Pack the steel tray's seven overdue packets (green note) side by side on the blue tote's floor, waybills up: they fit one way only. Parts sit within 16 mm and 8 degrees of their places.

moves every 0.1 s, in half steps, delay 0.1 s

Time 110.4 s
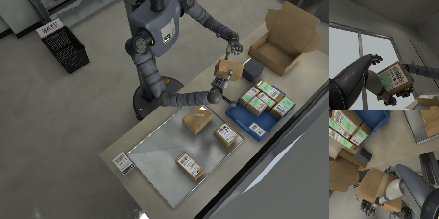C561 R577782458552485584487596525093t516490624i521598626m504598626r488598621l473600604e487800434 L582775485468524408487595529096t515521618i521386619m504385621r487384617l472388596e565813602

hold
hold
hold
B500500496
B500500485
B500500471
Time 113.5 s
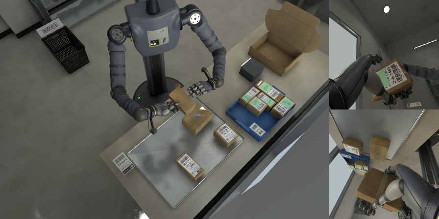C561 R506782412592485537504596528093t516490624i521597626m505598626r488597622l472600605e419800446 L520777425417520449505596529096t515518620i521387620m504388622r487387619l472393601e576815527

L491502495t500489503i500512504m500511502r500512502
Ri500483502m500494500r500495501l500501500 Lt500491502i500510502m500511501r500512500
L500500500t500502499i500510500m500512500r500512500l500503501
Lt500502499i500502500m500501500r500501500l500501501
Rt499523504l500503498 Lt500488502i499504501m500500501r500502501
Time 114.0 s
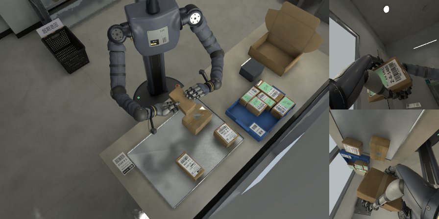C561 R506782412592485537504596528093t515490624i521598626m505598626r488598622l472601604e419800446 L518778423417520449505596529093t515510623i521402625m504403625r487403621l472404606e575816526

Ri499481502r500495500l500506497 Lt501475504i499507502m500501500r500502500
Rt499522504i499482502l499503498 Lt501474503i499511502m500505500r500503500
Lt501473504i500516502m500513500l500502501
Rr500495501l500498501 Lt500471504i500519501m500513500r500505501l500506502
Rt499516503i500486501m500495500r500496501l500499501
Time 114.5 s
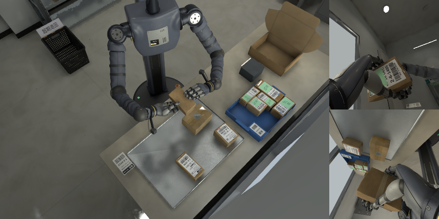C561 R506782412592485537504596528093t516490624i521598626m505598626r488598621l472602603e419800446 L518778423417520449505596529090t515507624i521402625m504402625r487401621l472404607e575816526

Rt500505501i500495501m500498500r500499500l500501499 Lt500471503i500517500m500511499l500503501
R500498500t500499500i500501500m500501500r500501500l500503498 Li500515501
Rt500498499i500502500m500502500r500502500l500504498
Rt500497499i500502500m500503500r500503500l500504498
Rt500496498i500503500m500504500r500504500l500504498
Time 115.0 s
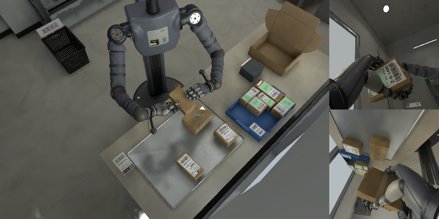C561 R506782412592485537504596528096t516489623i521601625m505600626r488600622l473604602e419800446 L518778423417520448505595529091t515509624i521403625m504403625r487403622l472407608e575815526

Rt500492496i500510496m500511497r500512497l500506496
Rt500495497i500511495l499504497
Ri500508496
Rt501499500i500502499
Lt499470504m500509500r501503500l501500500
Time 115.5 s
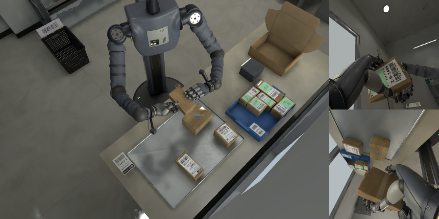C561 R506782412592485537505596528096t516482620i521613620m505612623r488612619l472610598e419800446 L518778423417520449505595529091t515509624i521404625m504403625r487403622l472408608e575816526

hold
R497502501t499500499i500499500 L501498503
R485504493t498501500 L513498506
R473506485496500499500l500499501 L528498511503500499500e510498514
R472508482489502496500 L546504509508498494500e522490518
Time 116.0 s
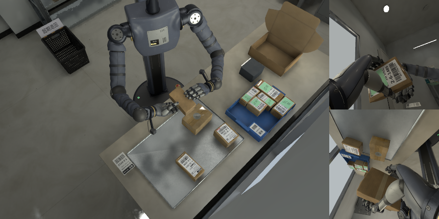C561 R505783411592485537505596528096t516482620i521611621m505612623r488612619l472610598e419800446 L519778424417520448505595529091t515510624i521404625m504403625r488403621l473407608e575815527

R480512485482502496500 L561512501515496488500l499500500
R492512493475502494500 L571524490521494482500
R504510499469504492500 L576532481526494479500
R511510504465504491500 L577536477528494478500
R513510506464504488500 L577536477528494478500
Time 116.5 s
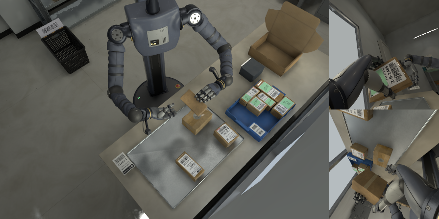C561 R501786408592487537510599509096t515482620i521611621m505612623r488612619l472609599e414802448 L535784423422539450515588545091t515510624i521404625m504403625r488403621l472407608e588807531

R513510506464504488500 L577534477528492478500
R511510506465504491500 L577532477528488478500e546436494
R511510506465504491500 L578526482529484482500e542436499
R513510506463504490500 L578520486528480486500
R513510506463504490500 L578514488526478485500
